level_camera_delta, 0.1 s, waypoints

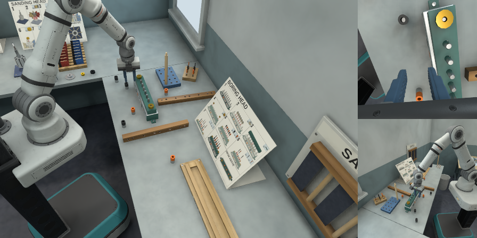R -222 882 1099, 0 100 -1, 98 0 21, 34. Base. Camera 1019, 3 73 68, 100 -4 0

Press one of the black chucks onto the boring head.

R435514578500487500500 B499500500
